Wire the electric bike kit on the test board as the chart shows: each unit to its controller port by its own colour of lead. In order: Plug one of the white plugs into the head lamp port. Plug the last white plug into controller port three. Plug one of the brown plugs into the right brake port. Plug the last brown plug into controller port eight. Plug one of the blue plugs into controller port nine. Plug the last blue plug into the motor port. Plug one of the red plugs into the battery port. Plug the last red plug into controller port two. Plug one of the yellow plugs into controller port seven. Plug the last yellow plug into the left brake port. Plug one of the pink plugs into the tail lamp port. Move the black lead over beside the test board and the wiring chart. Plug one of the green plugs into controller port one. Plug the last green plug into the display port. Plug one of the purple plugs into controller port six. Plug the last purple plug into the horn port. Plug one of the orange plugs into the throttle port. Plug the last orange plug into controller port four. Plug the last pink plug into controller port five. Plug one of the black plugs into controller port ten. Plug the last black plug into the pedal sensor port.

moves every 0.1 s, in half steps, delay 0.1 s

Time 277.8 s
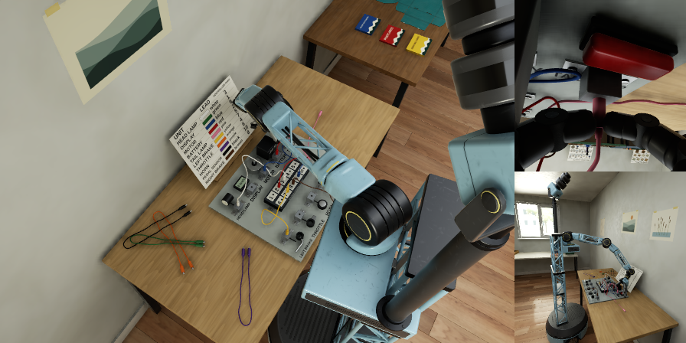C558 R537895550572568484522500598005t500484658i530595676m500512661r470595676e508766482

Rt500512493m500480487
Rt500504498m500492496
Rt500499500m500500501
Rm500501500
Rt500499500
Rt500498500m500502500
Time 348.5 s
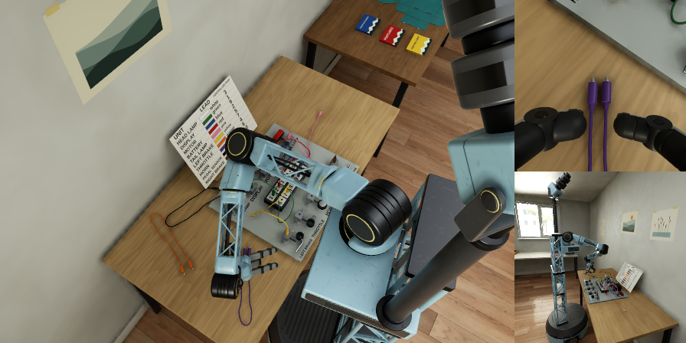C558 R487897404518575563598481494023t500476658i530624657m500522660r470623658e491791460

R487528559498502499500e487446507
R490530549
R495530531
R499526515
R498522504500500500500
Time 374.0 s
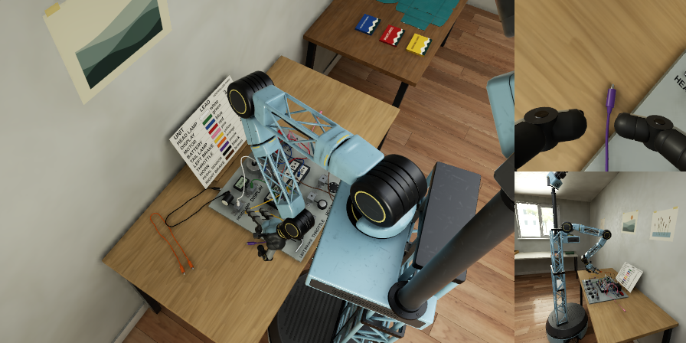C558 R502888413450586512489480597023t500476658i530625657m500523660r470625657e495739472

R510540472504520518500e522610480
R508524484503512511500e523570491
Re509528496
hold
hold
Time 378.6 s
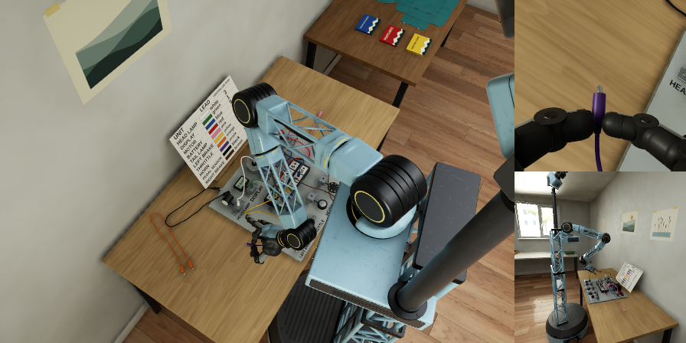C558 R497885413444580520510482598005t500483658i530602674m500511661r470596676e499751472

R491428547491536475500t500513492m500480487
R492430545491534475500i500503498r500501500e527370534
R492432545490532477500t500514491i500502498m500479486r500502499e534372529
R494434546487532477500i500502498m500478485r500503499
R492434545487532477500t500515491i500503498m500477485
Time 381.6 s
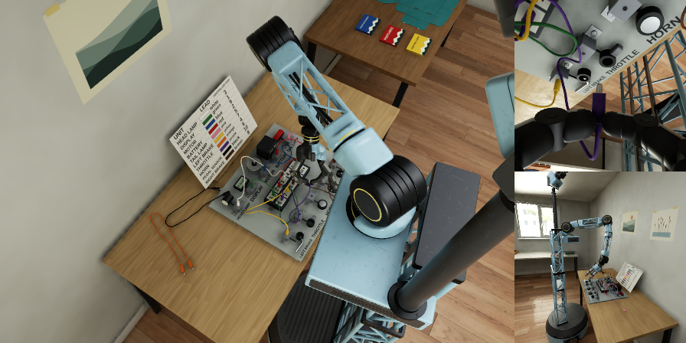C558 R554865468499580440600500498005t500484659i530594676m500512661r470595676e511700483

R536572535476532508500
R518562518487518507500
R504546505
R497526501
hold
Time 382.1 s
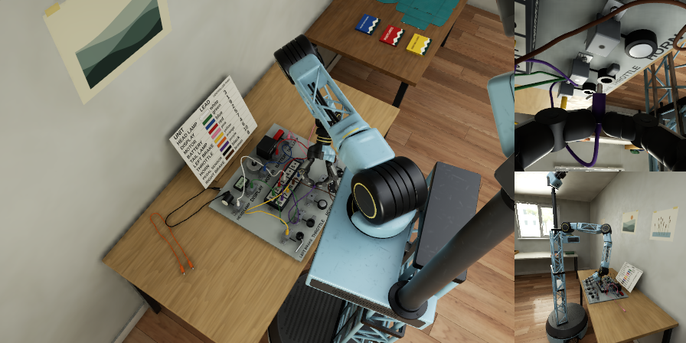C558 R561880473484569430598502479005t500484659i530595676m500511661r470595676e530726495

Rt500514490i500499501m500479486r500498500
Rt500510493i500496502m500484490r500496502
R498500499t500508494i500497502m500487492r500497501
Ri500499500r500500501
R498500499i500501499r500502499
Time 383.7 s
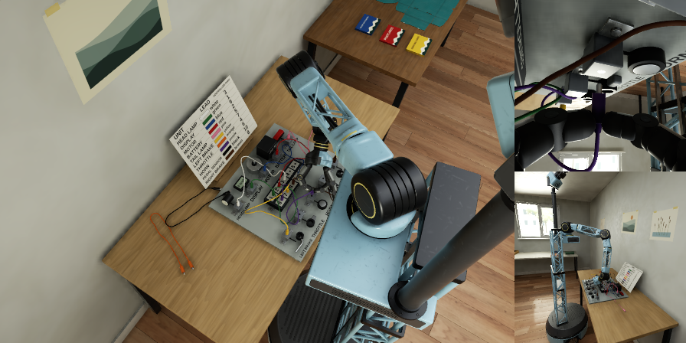C558 R560889471484562423598499479005t500484659i530595676m500511661r470595677e533741494

hold
hold
hold
R502498501
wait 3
R502508501491500500500
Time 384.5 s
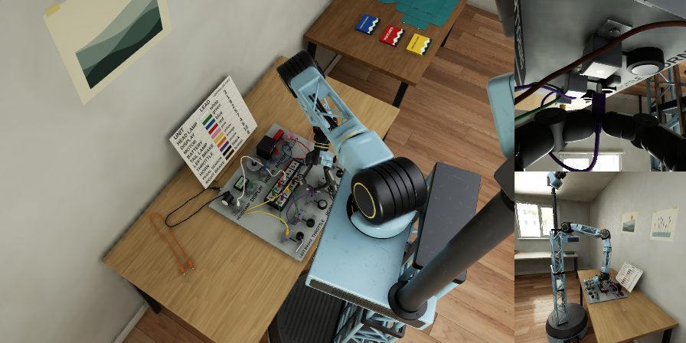C558 R560889472484562423598499479005t500484659i530595676m500511661r470595677e533741494

R504514505487500500500
R504512505488500501500m500486491
Rm500487492
R498500499
hold
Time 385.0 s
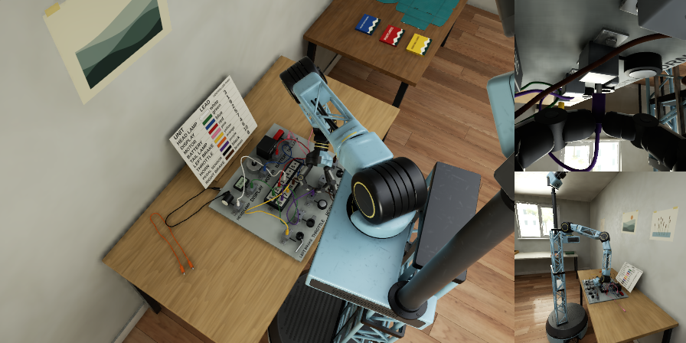C558 R561891472484556419598498479005t500484659i530595676m500511661r470595677e535747494

hold
hold
R500502500
R497506501
R497508501
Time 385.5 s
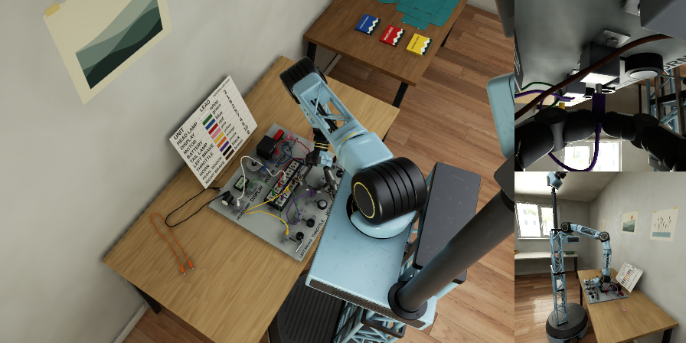C558 R560891472484556419598498479005t500484659i530595676m500512661r470595677e535748494

R499508502
R502506505
R503506508t500510494m500483490
R502512505t500512493m500481488
R501518503t500513492m500479486
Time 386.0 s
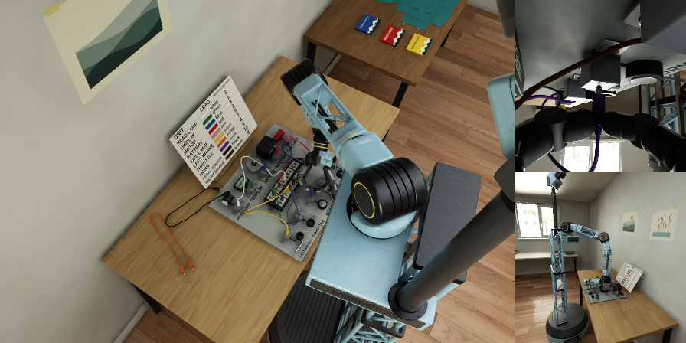C558 R561892473484556419598498479005t500484659i530595676m500512661r470595677e536749494

R499522502t500515491m500477484
R501522503t500516490m500474482
R500516500t500517489m500473481
hold
hold
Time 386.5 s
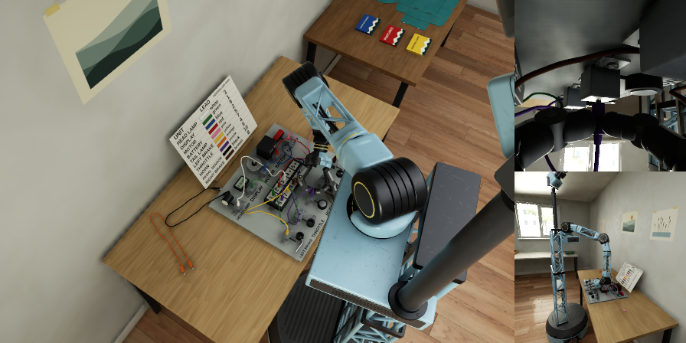C558 R561896474483556419598498479005t500484659i530595676m500512661r470595677e538752494

hold
hold
R500504500503500499500m500474482
R499502497508500497500t500512492i500508496m500481487r500508496
R498494495525500495500t500502497i500519489m500496495r500520488
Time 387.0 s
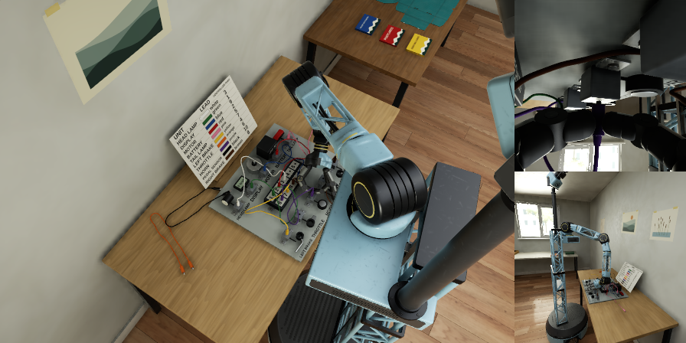C558 R561896474483557420598499479005t500484659i530595676m500511661r470595677e538752494

R496486491540500492500t500495499i500522486m500507499r500521487e447404497
R495480488550500490500t500494499i500519487m500509499r500516489e435392491
R497476489553500489500t500493500i500512491m500510500r500513490e445388489
R501480489539500491500t500496500i500508494m500505500r500509493e474416493
R502488496519498494500t500499500i500505496m500501500r500507495
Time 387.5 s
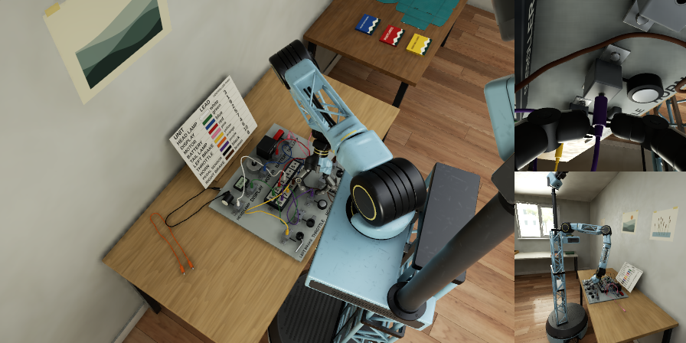C558 R560893472488584448598501478019t500478658i530621660m500520660r470620660e527730493

hold
hold
hold
R501498498
hold
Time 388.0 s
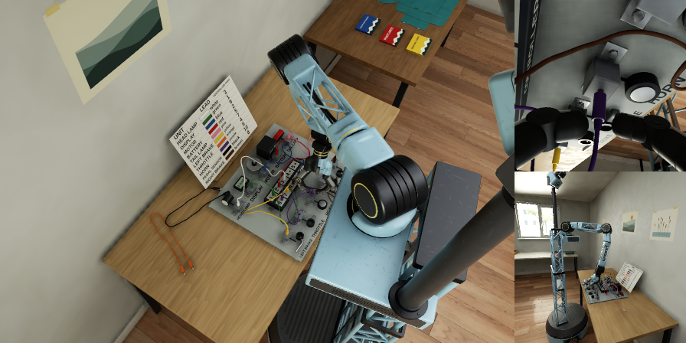C558 R560892472490587452598500479019t500478658i530624657m500520660r470623658e525724493

R501498498
hold
hold
Rt500501500
R499498502t500504500m500497500
R497496505497502501500t500505500m500496500
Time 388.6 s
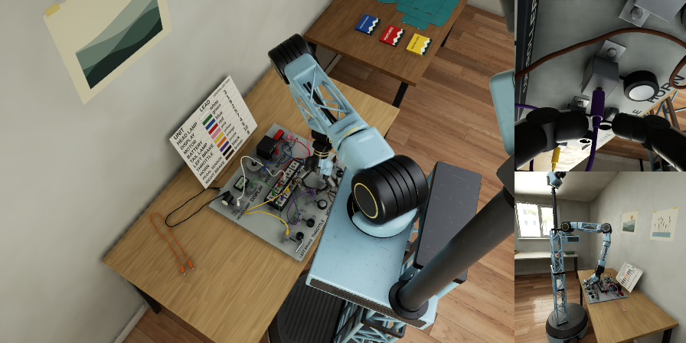C558 R560892472490587452598500479019t500478658i530624657m500520660r470623658e526724493

Rm500496500
Rt500504500m500496500
Rt500503500m500496500
Rt500503500m500496500
Rt500504500m500496500
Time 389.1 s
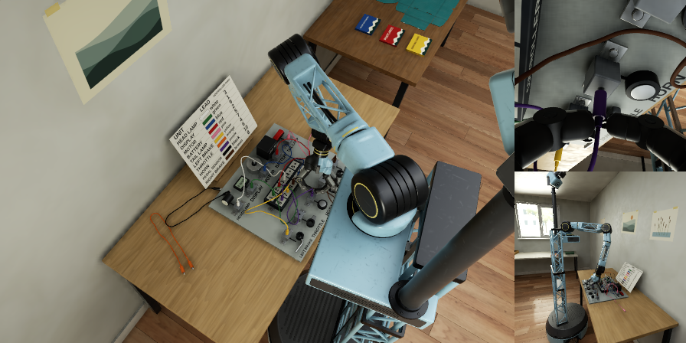C558 R560891472489586451598500478008t500483658i530624657m500515660r470623658e526724493

Rt500499500m500496500
Rt500501498m500496498r500501499
Rt500502498i500497503m500496497r500499500
R501506498t500504498i500495504m500496498r500499501
R503508499i500494505r500499501
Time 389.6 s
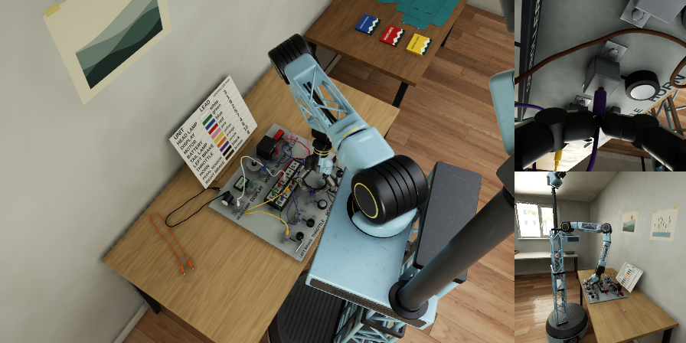C558 R560891472489586451598500478002t500484657i530624657m500510659r470622659e526724493

R503512499i500497503
R503516499i500497502m500496499
R500518500i500497502m500495498r500499501
R498520499t500503500
Ri500497502m500494498r500498502
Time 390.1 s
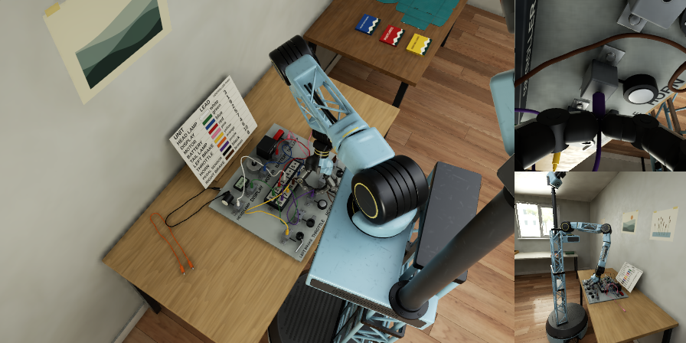C558 R560893473489586451598500478001t500486656i530617663m500511658r470621661e526726493

R500512496
Rt500504500i500497503m500492498r500498501
hold
Rt500505499i500496502m500491497r500497502
Ri500500499m500490496r500494504
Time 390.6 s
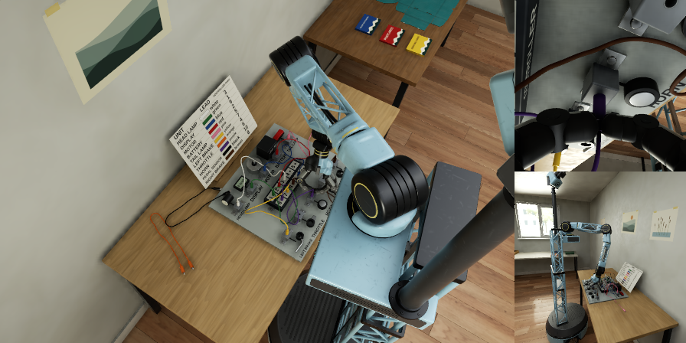C558 R560893473489586451598500478002t500486655i530614666m500511658r470617663e527726493

Rt500504499i500502498m500492497r500495504
Rt500501500i500501500m500497499r500501500
Rt500499500i500501500m500500501r500504497
Ri500499501m500501500
Rt500499501r500504497
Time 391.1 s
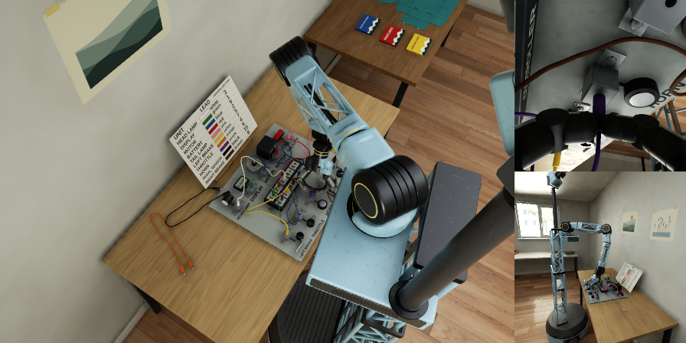C558 R560894473489586451598500478002t500486655i530614666m500511657r470616664e527726493

Rt500498501m500502501r500505496
Rt500496502m500504502
Rt500490504i500504497m500511503r500505496
Rt500488505i500508494m500513504r500505496
Rt500487505i500509493m500509503r500505496
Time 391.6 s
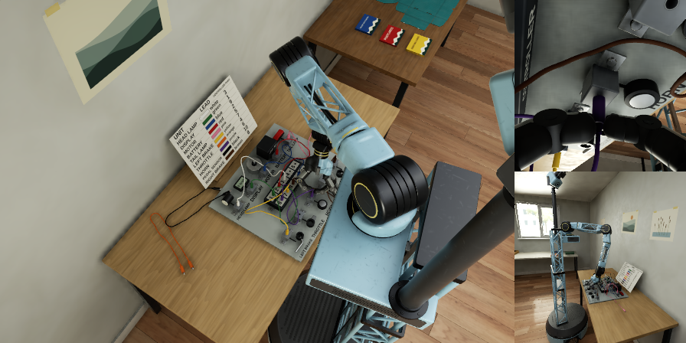C558 R560894473489586451598500478009t500483654i530614666m500515658r470617664e527727493

Rt500496501i500507494m500503501r500505496
Rt500501500i500504496r500504496
R500498500i500503497m500499500
R501484507r500504496
R502464513502498501500r500503497
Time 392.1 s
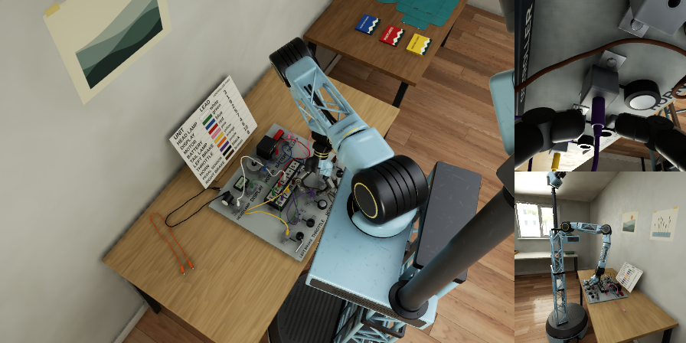C558 R560895472489586451598500478025t500475658i530623658m500523660r470621660e527727493

R501436516506494505500
R496416516512490511500
R490412506519484519500r500503497e540384510
R487416495524480524500
R485420490526478527500r500503497
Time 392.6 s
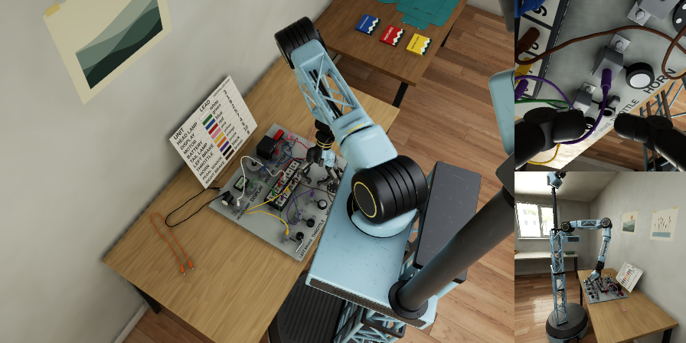C558 R559878476485590458599510486023t500476658i530624657m500522660r470619662e531707495

R484420487524480533500r500503497
R485422485523480534500r500506494
R477422483522476536500
R457424475521466538500e588436492
R433438465522456536500e544452489
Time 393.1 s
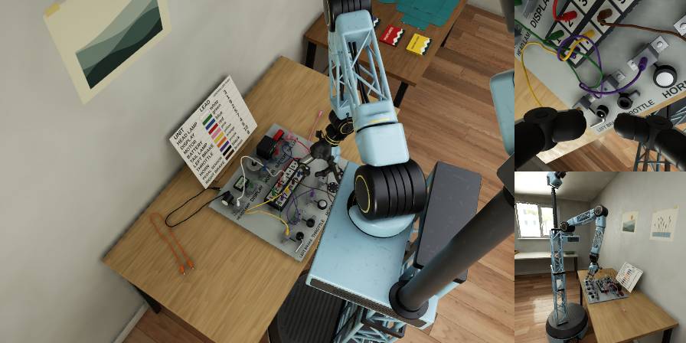C558 R554857473466591475592537512023t500476658i530624657m500522660r470618663e562679496

R413472455520446522500
R401504448519440507500
R393518446520436501500
R395522445520436501500
R402520446521438504500
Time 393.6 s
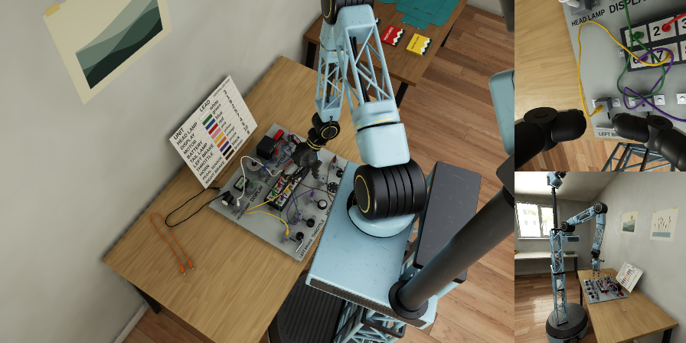C558 R531851461465590473566544561023t500476658i530624657m500522660r470619662e554673493

R404520450520440506500e388514468
R410516453517444507500e390512460
R413512455515446510500e404510459
R411510454516444513500e407508454
R406510451515442515500
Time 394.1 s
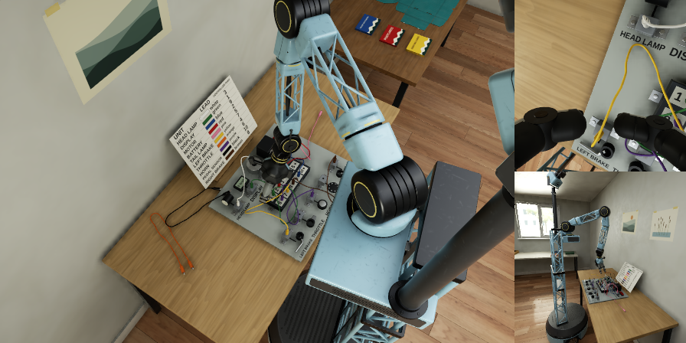C558 R506855448475593472520533592023t500476658i530624657m500522660r470619662e526677485

R401510448513438518500
R401512448510438519500e414514444
R404512450508438520500e441518462
R406510451505438521500
R409510455503440520500
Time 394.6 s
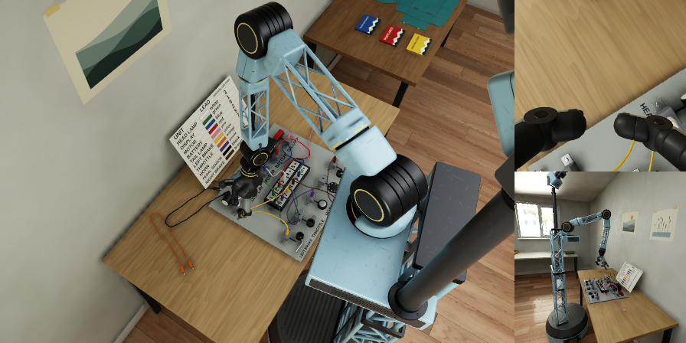C558 R480859435477592468461521589023t500476658i530624657m500522660r470619662e503680471

R414510457501444519500
R414510457499446520500
R411510458494444520500
R410514455493440519500e420534415
R412524456493438519500e425548418
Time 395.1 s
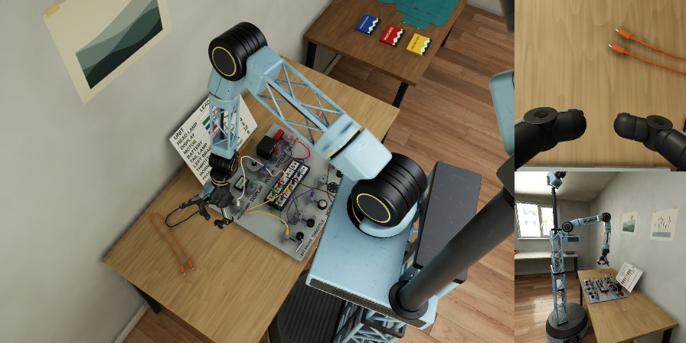C558 R456861423481588456417510555023t500476658i530624657m500522660r470619662e485686457

R421538461491436518500e438570434
R435558468487436516500
R449572478485440515500e466614473
R459580483485444512500e475626478
R465580484486448509500
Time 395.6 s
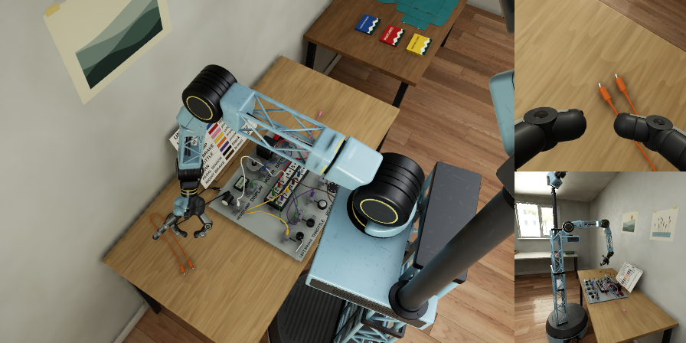C558 R437874414500580441400498498023t500476658i530624657m500522660r470619662e469707440

R470574484487452507500
R472568485487456507500
R476558490488464505500
R482546491492472503500
R488530494496482503500
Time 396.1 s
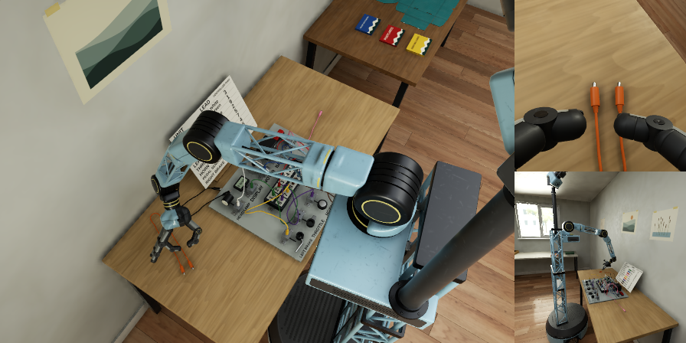C558 R430892410523573435411489456023t500476658i530624657m500522660r470619662e466741431

hold
R500502500499500502500
hold
hold
hold
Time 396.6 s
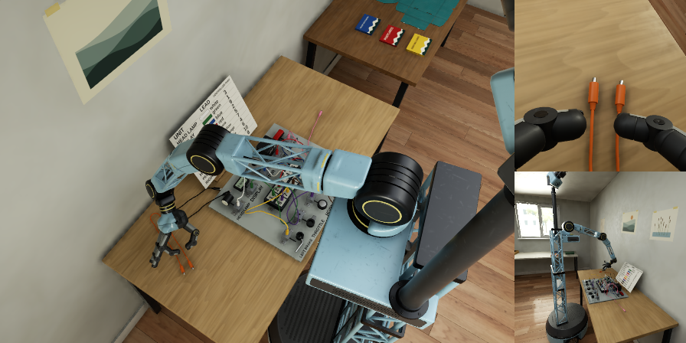C558 R428896410528572436415487449023t500476658i530624657m500522660r470619662e467750429

hold
R497500501
hold
hold
hold
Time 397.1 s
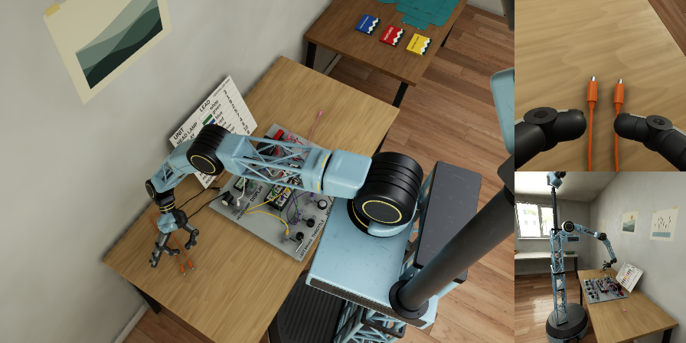C558 R428896410527572436415487449023t500476658i530624657m500522660r470619662e467750429

R508510489
R517522477
R524534467501498498500
R523540469
R517538477
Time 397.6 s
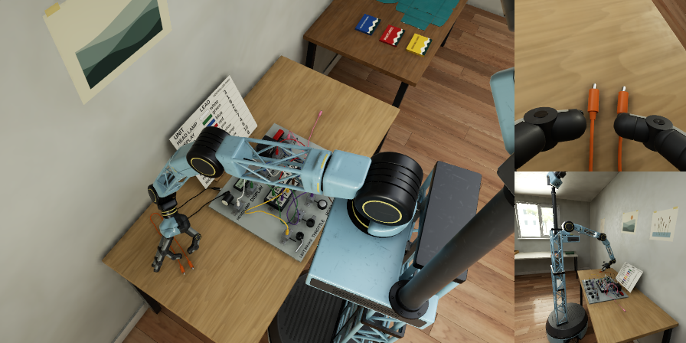C558 R431901405528572436415487449023t500476658i530624657m500522660r470619662e467752427

R507530490
R503524499
R502518501e498520499
R500510500
hold
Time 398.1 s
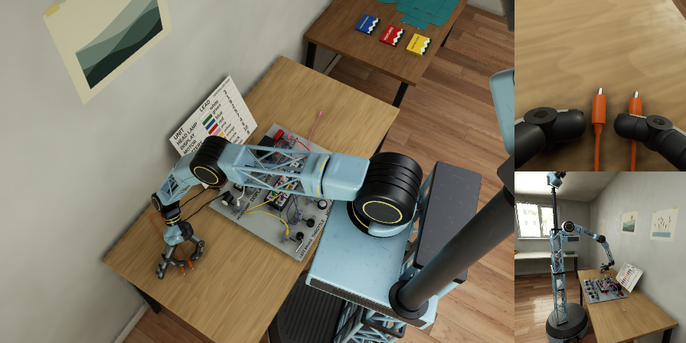C558 R433908403529572436415488448023t500476658i530624657m500522660r470619662e468759425

Rr500505495
Rr500506494
Rt500501500m500498500r500506495
Rt500505500m500495500r500505495
Rr500504496
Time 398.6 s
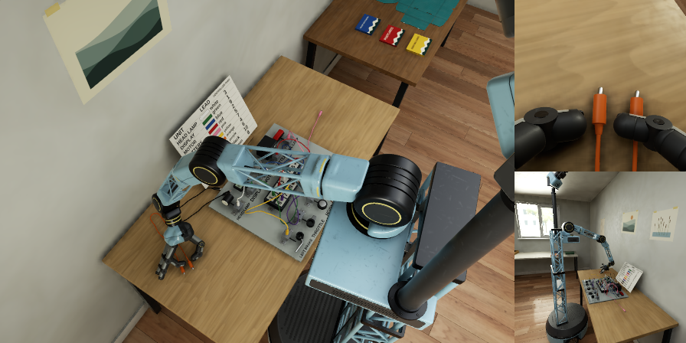C558 R433909402528572436415488448022t500476658i530624657m500521660r470622660e468759425

Rm500495500
Rt500503500m500495500
Rt500503500m500495500
Rt500503500m500495500
Rt500504500m500495500
